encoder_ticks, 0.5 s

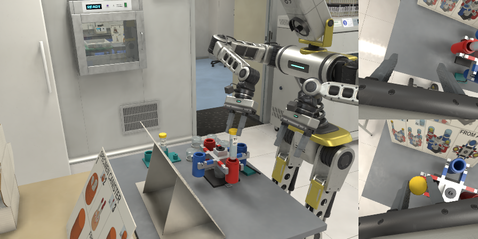R joints 105 6 -105 97 -105 62 69, 462 91 245, 43 23 -87, 48 -88 0, 33. L joints 83 78 -84 142 -114 81 69, 363 262 232, 42 2 -91, 6 -100 1, 80. Torso joints 472. Base. Camera 1055 1025 722, -35 -86 -36, -92 39 -3
3239,2122,853,3153,857,2754,2829,33,2996,2932,1093,3663,748,2972,2835,80,472,0,0,2048

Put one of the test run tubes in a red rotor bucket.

3227,2116,831,3152,837,2734,2843,23,2996,2932,1093,3663,748,2972,2835,80,472,0,0,2048
